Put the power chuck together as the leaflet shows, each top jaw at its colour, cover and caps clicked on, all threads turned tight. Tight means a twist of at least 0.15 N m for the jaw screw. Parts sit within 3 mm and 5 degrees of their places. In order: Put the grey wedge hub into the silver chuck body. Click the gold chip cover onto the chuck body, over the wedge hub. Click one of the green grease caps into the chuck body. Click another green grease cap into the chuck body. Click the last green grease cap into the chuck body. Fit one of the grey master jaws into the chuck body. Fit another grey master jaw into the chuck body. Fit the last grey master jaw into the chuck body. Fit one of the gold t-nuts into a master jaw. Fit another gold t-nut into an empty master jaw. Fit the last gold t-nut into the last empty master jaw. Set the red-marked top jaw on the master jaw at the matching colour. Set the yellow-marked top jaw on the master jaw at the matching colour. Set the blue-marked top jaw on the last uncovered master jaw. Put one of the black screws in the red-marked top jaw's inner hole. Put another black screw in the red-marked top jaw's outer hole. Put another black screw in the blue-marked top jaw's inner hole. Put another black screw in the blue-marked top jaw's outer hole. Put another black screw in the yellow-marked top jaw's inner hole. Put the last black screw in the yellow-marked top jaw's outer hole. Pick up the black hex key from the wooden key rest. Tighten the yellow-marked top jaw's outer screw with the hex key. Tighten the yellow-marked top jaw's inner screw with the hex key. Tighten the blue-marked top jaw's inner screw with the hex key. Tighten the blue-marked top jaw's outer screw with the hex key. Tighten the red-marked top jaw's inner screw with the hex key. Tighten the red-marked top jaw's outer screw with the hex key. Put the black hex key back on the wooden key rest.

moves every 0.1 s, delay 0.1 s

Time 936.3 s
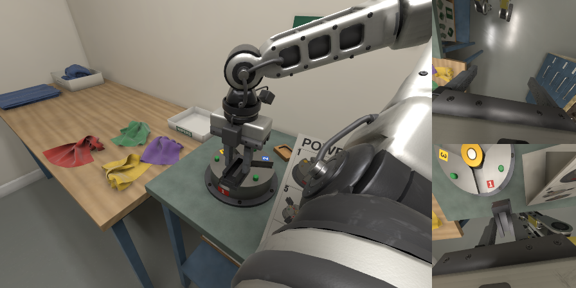C535 R511579335501600500585499447032e578500323 L410515238500600500440500420110e417480169 E447536

R479531510500503501500
R482525509500503501500
R484525509500503501500e479510515
R488528508500503501500
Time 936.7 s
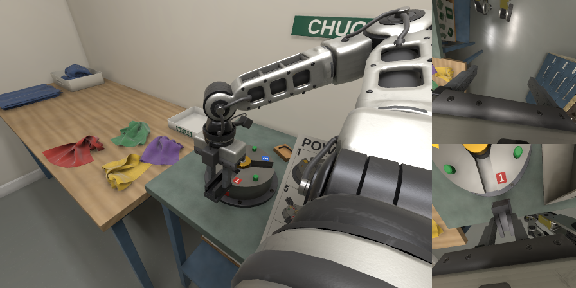C535 R501596340500600500581500442032e567515338 L410515238500600500440500420110e417480169 E447536

R492527508
R500518509
R505507509500500500500
R504500506
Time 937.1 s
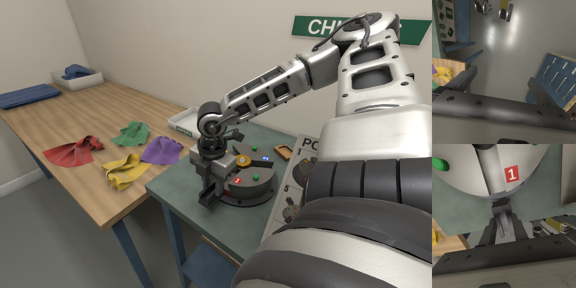C535 R499606343500600500580500440032e562515340 L410515238500600500440500420110e417480169 E447536

hold
R500498500
hold
hold
hold
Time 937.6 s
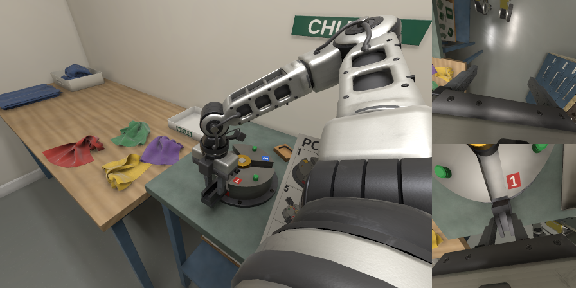C535 R500606344500600500580500440032e563516340 L410515238500600500440500420110e417480169 E447536

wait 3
R501498501
R503497503
R503497504
R503498503
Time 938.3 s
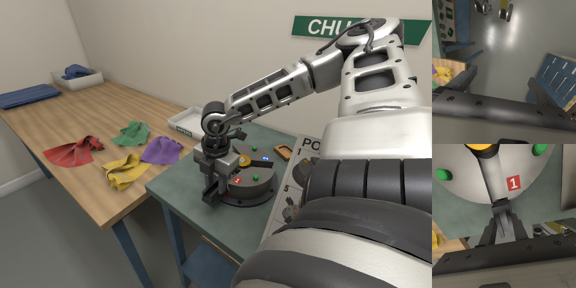C535 R501606345500600500580500440032e564517340 L410515238500600500440500420110e417480169 E447536

R502499502
R502499502
hold
hold
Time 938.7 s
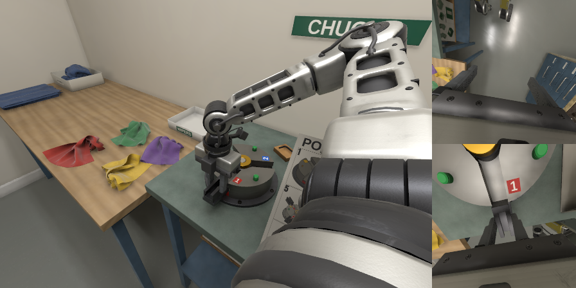C535 R501606346499600499580500440032e566518339 L410515238500600500440500420110e417480169 E447536

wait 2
R501500501
hold
R500500501
hold
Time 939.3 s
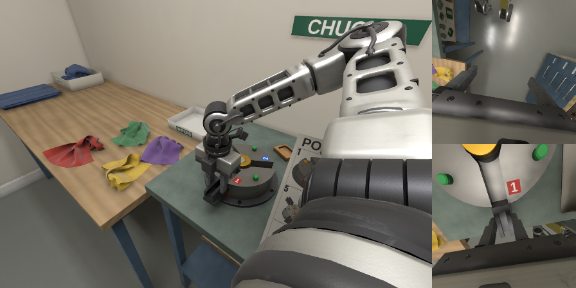C535 R501607346500600500580500440032e565518340 L410515238500600500440500420110e417480169 E447536

hold
hold
R503498504
R507498509
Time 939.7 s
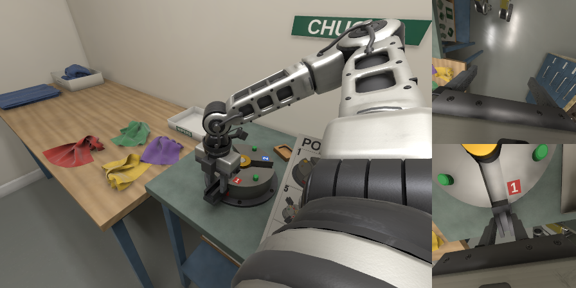C535 R501607346500600500580500440032e565518340 L410515238500600500440500420110e417480169 E447536

R509498512
R509497512
R509497513
R510498513
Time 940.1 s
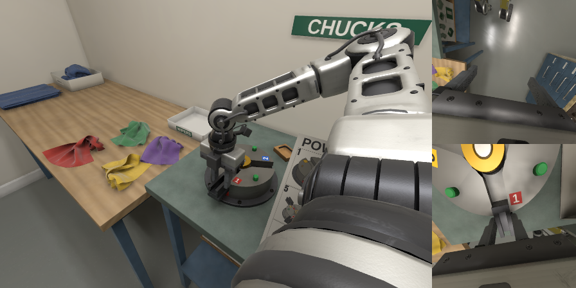C535 R505606351500600500580500440032e569520338 L410515238500600500440500420110e417480169 E447536

R511498514
R510498514
R509498512
R508497511
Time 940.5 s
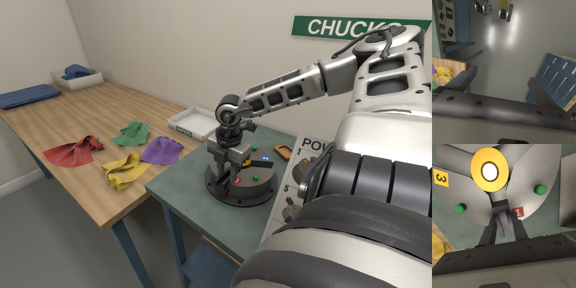C535 R509607357500600500580500440032e570519337 L410515238500600500440500420110e417480169 E447536

R506497508
R504498506
hold
hold
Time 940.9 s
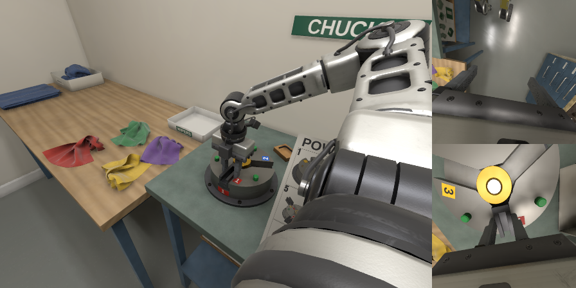C535 R512606361500600500580500440032e571518336 L410515238500600500440500420110e417480169 E447536

hold
R500500500500500500510
R500500500500500500508
hold
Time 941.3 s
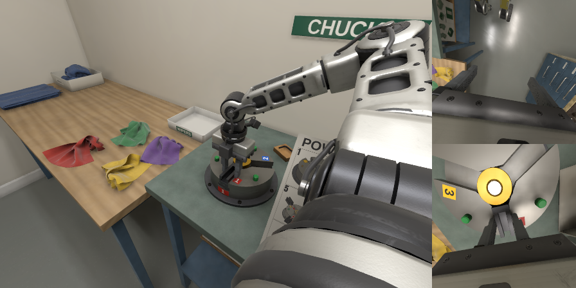C535 R512606361500600500580500440042e571518336 L410515238500600500440500420110e417480169 E447536

hold
hold
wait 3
R501500499
hold
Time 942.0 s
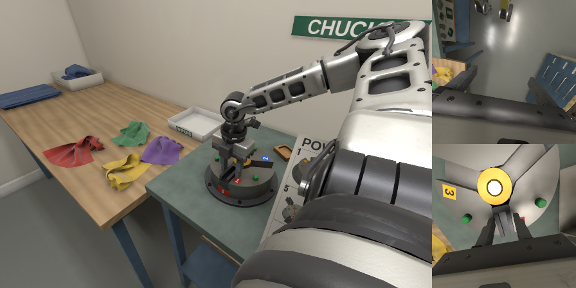C535 R512606361500600500580500440040e571518336 L410515238500600500440500420110e417480169 E447536

hold
hold
R500492500
R501483501500499500504
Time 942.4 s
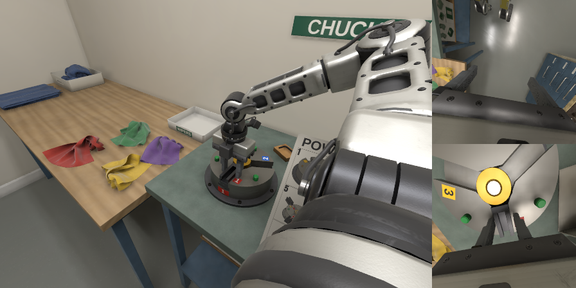C535 R512606361500600500580500440040e571517336 L410515238500600500440500420110e417480169 E447536

R508480504500494500500
R517483508500488500511
R531491516500478500500
R543499520500470500507
